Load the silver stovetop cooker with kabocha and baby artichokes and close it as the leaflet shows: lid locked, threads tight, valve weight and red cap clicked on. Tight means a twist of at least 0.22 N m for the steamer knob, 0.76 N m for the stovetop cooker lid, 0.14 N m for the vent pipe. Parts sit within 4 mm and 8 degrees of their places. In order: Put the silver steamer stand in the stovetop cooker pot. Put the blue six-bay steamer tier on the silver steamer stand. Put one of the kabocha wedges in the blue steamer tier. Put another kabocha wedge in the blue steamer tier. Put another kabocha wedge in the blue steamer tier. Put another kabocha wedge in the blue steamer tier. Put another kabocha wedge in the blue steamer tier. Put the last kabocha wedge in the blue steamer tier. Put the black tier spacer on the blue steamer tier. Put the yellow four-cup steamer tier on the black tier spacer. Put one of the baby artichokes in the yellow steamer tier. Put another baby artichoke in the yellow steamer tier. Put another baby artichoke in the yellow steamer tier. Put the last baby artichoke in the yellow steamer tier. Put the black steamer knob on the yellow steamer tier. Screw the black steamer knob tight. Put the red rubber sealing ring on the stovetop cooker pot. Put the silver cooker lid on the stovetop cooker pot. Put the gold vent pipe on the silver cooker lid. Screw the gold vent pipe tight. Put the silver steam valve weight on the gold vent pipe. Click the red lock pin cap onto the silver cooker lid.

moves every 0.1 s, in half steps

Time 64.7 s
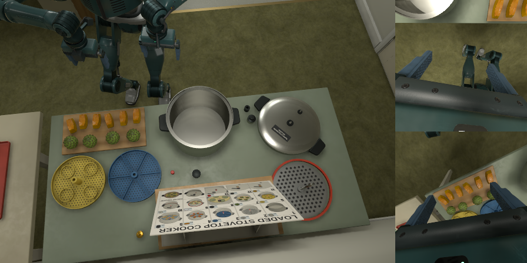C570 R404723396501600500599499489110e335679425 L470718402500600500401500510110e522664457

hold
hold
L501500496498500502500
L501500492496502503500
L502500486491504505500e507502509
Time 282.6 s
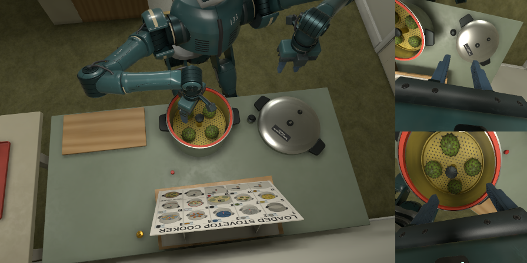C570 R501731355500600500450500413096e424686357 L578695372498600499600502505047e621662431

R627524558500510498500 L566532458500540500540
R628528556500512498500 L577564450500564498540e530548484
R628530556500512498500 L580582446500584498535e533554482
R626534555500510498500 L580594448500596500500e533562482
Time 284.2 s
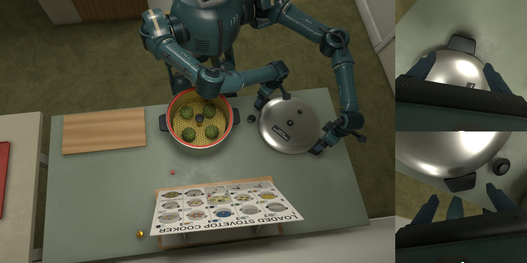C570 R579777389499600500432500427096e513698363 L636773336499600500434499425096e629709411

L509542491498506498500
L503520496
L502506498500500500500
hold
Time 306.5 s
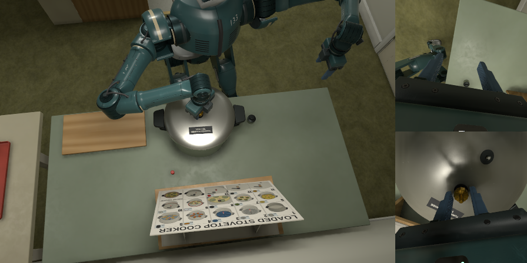C570 R505743355500600500562500578035e433707348 L627736400500600499513499401069e645701470

R500500500500498500500
hold
hold
hold
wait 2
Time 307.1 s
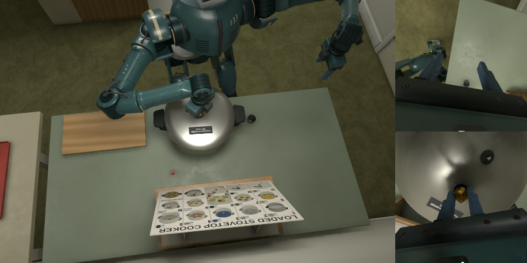C570 R505743355500600500562500579025e433707348 L627736400500600499513499401069e645701470

R500500500500550500500
R500500500500598500500
R500502500500616500500e500486502
R500502500500618500500
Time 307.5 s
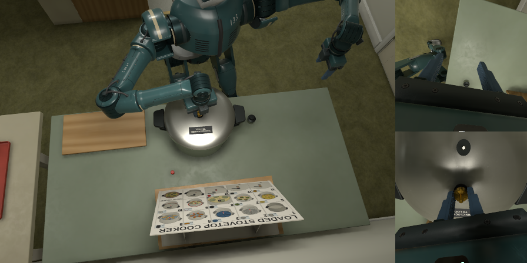C570 R505743355500600500597500524025e433706348 L627736400500600499513499401069e645701470

R500502500500618500500
R500500500500620500500
R500500500500620500500e496484503
R500502500500620500500
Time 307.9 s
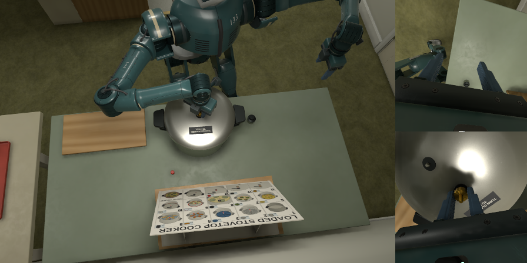C570 R505743355500600500581500441025e432703349 L627736400500600499513499401069e645701470

R502502500500618500500
R502502500500620500500
R502502500500618500500e496484503
R502502500500618500500
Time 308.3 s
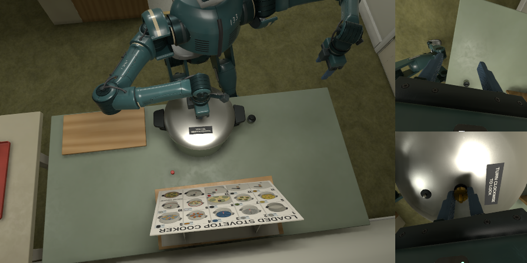C570 R505743355500600501507501400025e431701349 L627736400500600499513499401069e645701470

R502502500498620500500
R502502498498620500500
R502502498500618500500
R502502498500618500500e499484504
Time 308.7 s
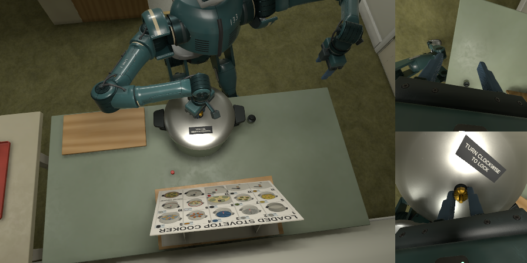C570 R505743355500600501428501430025e431698350 L627736400500600499513499401069e645701470

R502502498498620500500
R500502498498618500500
R500502498500620500500
R500502498500620502500
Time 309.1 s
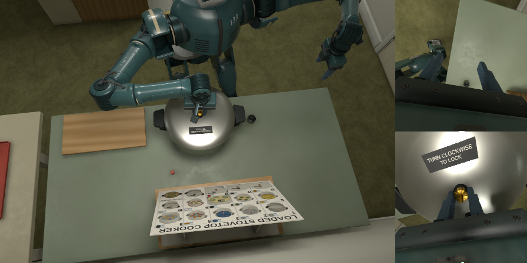C570 R505743355501600501400501510025e430696351 L627736400500600499513499401069e645701470

R500502498500618502500e499480504
R500502498500620502500
R500502498500620502500
R500502498500610500500
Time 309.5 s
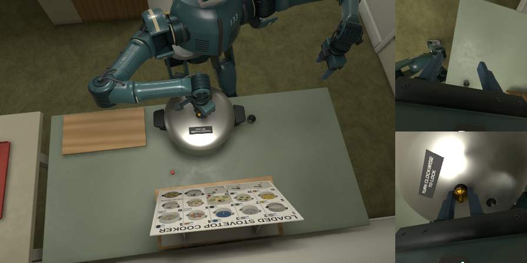C570 R505743355501600500443500582025e430692351 L627736400500600499513499401069e645701470

R500500498500570500500
hold
hold
R498500498500500500500
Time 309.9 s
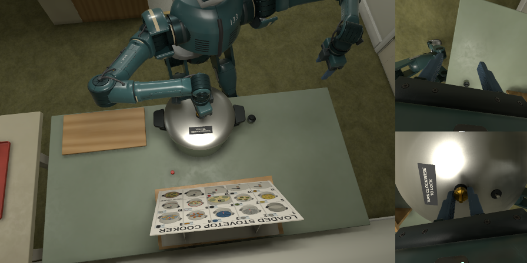C570 R505743355501600500461500592025e430691352 L627736400500600499513499401069e645701470

R498500498500500500510
R500500498500500502509
hold
R502500502500500500500
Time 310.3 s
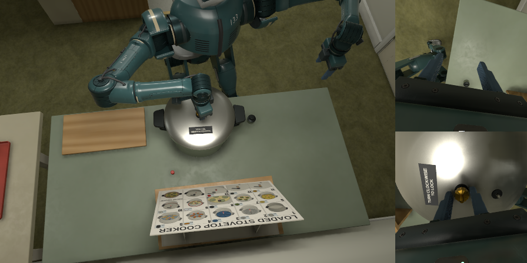C570 R506743355500600500462500592034e431691351 L627736400500600499513499401069e645701470

R500500502500492500500
R500500500500452500500
R500500500500408500500
R500500500500384500500e500508498
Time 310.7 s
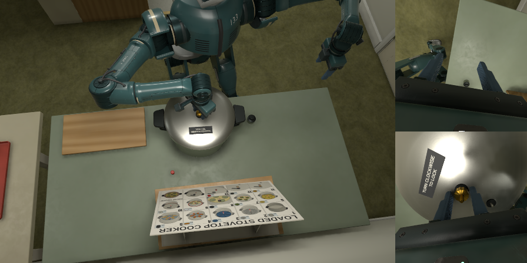C570 R505743355500600500426500567034e431693351 L627736400500600499513499401069e645701470

R498500500500380500500
R500500500500380500500
R500500500502382500500
R500500500502380500500
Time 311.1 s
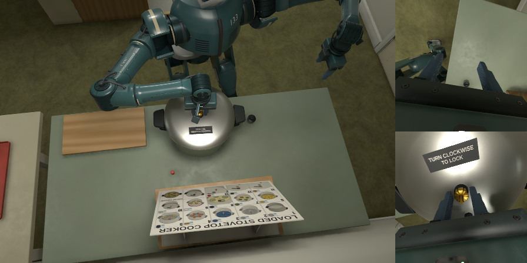C570 R505743355500600501401500486034e431696350 L627736400500600499513499401069e645701470

R500500500500382500500e500508498
R500500500500380500500
R500500500500380500500
R500502500500380500500
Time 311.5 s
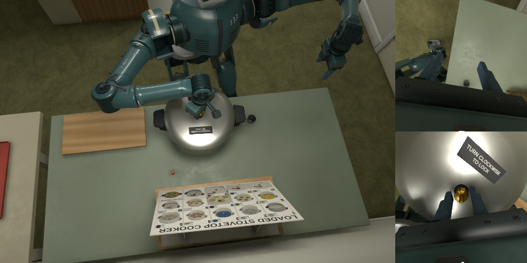C570 R505743355500600500448500415034e431698350 L627736400500600499513499401069e645701470

R500502500500382500500
R500500500502380500500e500508498
R500500500502380500500
R500500500500382500500
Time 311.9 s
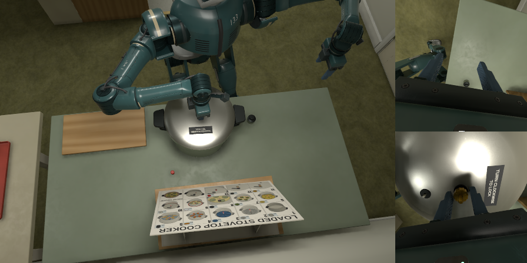C570 R505744355500600500532500405034e432701349 L627736400500600499513499401069e645701470

R500500500500382500500
R500500500500380500500
R500500500502380500500e502508498
R500500500502380500500
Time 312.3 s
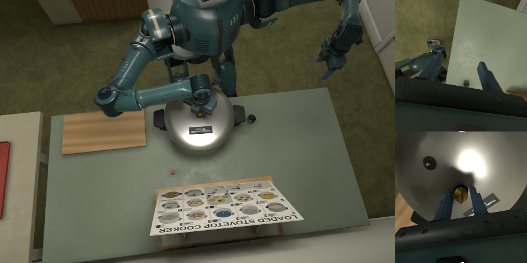C570 R505743355500600500593500463034e432703348 L627736400500600499513499401069e645701470

R500500500500380500500
R500502500500380500500
R500500500500382500500
R500500500500382500500e504508499
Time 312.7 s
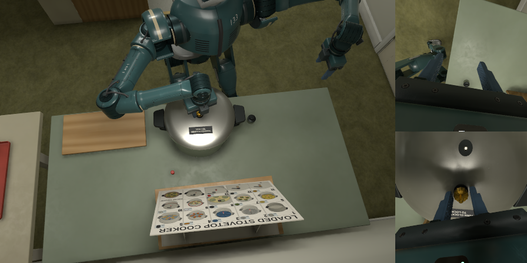C570 R505743355500600500588500547034e433706348 L627736400500600499513499401069e645701470

R500500500500390500500
R500500500500428500500
R500500500500472500481
hold
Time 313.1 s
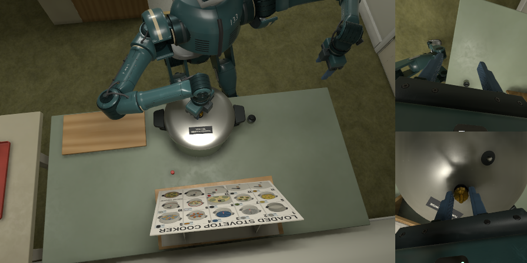C570 R505744355500600500560500580027e433708348 L627736400500600499513499401069e645701471

hold
hold
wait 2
R500500500500548500500
R500500500500598500500e500486502
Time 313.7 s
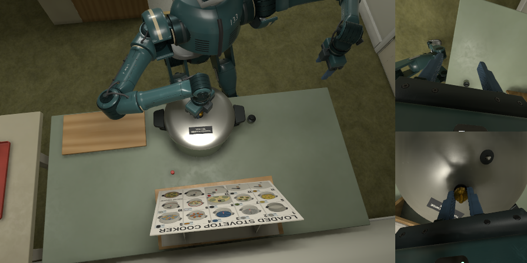C570 R505744355500600500570500571025e433707348 L627736400500600499513499401069e645701471

R500500500500618500500
R500500500500618500500
R500500500500618500500
R500500500500620500500e497482504
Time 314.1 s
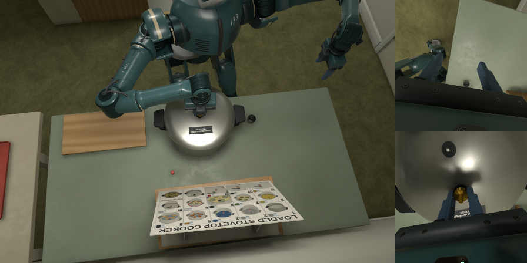C570 R505744355500600500600500493025e432705348 L627736400500600499513499401069e645701471

R500500500500620500500
R500500500500620500500
R500500500500620500500
R502500500500618500500
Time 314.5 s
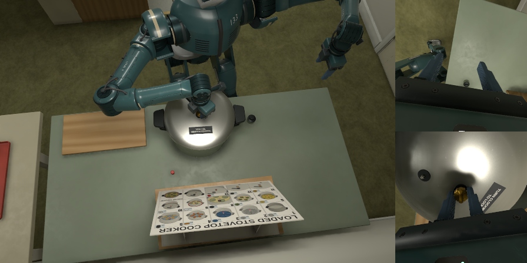C570 R505744355500600500558500419025e432702349 L627736400500600499513499401069e645701470

R502500500500618500500e502486502
R502500500500620500500
R502500500500620502500
R500500500500618502500e502486502
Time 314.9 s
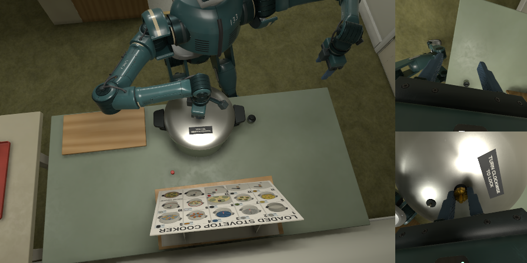C570 R505744355500600501476501403025e431700349 L627736400500600499513499401069e645701470

R502500500498618500500
R502500498498618500500
R500500498498620500500e499484504
R500500498498620502500
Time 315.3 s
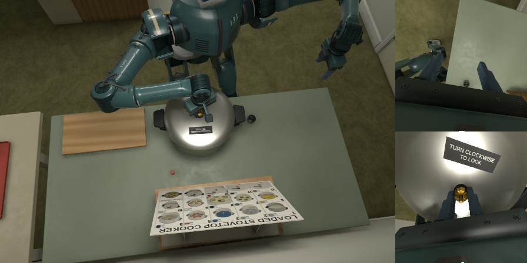C570 R505744355500600501411501455025e431697350 L627736400500600499513499401069e645701470

R500500498500620502500
R500500498498620502500
R500500498498620502500e501480504
R500500498500620502500
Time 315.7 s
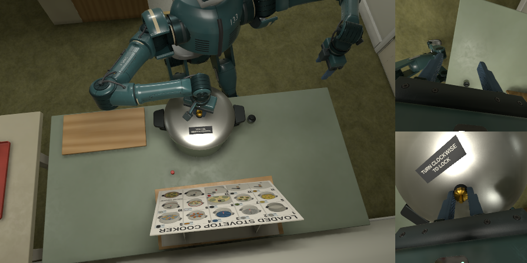C570 R505744355500600500408500540025e431694351 L627736400500600499513499401069e645701471

R500500498500620502500
R500500498500612502500
R500500498500570502500
R500500500500526502500
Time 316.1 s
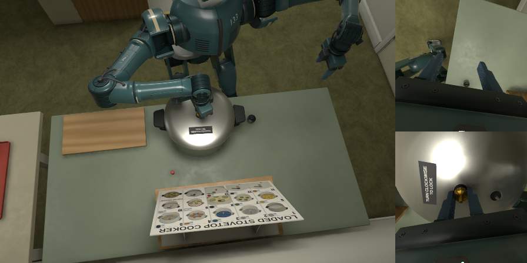C570 R505744355500600501459500591025e431692351 L627736400500600499513499401069e645701471

hold
R500500500500500500500
hold
R500500500500500500510
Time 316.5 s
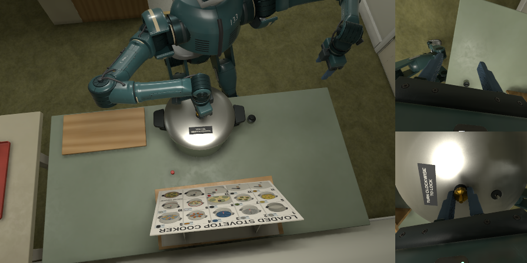C570 R505744355500600500461500592026e431692351 L627736400500600499513499401069e645701471

hold
hold
hold
R500500500500492500500
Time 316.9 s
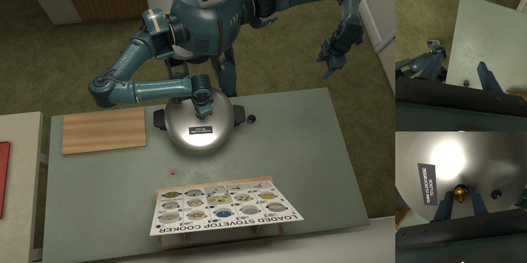C570 R505744355500600500460500592035e431692351 L627736400500600499513499401069e645701471

R500500500500452500500e502500500
R500500500500408500500
R500500500500386500500
R500500498500382500500
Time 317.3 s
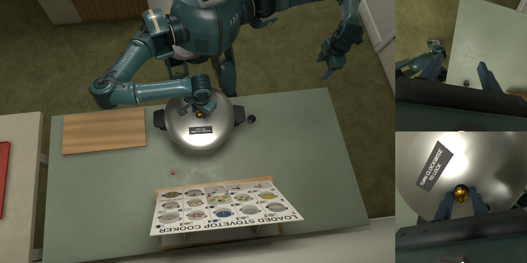C570 R505744355500600500412500548035e431694351 L627736400500600499513499401069e645701470

R500500498500380500500
R500500500500380500500e500508498
R500500502500382500500
R500500500500382500500
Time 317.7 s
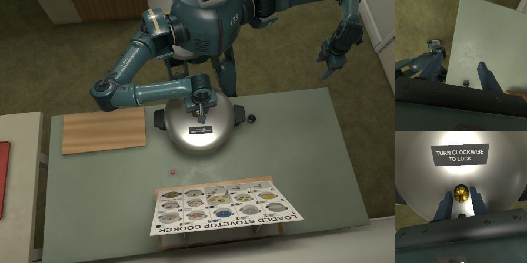C570 R505744355500600500407500464035e431696350 L627736400500600499513499401069e645701470

R500502500500380500500
R500502500500380500500
R500500500500382500500e502508498
R500500500502382500500
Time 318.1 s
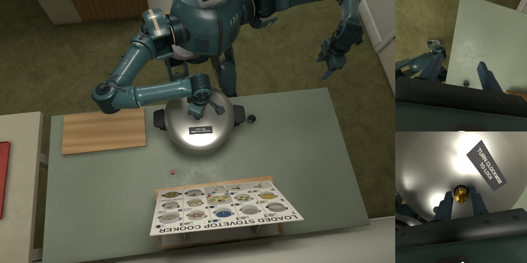C570 R505744355500600500468500405035e431699349 L627736400500600499513499401069e645701470

R500500500502380500500
R500500500500380500500
R500500500500380500500e502508498
R500500500500380500500
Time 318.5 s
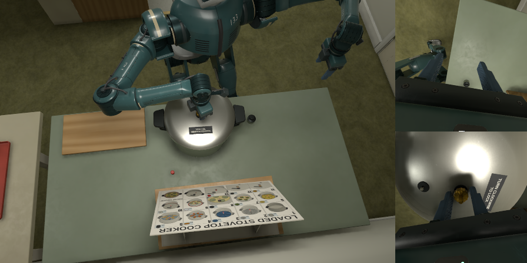C570 R505744355500600500552500415035e432702349 L627736400499600499513499401069e645701470

R500500500500380500500
R500500500500382500500
R500500500500382500500
R500500500500380500500e504508499
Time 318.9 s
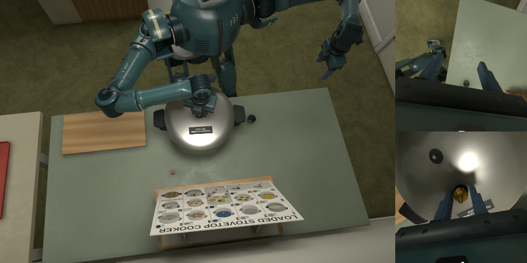C570 R505744355500600500599500485035e432705348 L627736400500600499513499401069e645701470

R500500500500380500500
R500500500500380500500
R500500500500380500500
R500500500500388502500e502502498
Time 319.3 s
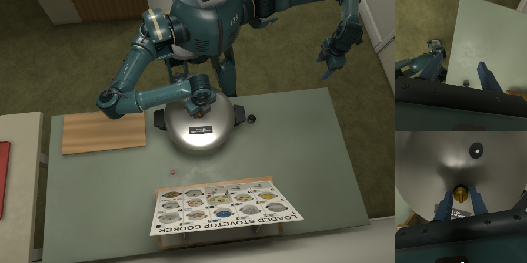C570 R505744355501600500575500566035e433707348 L627736400500600499513499401069e645701470

R500500500500430502500
R500500500500474500480
hold
hold
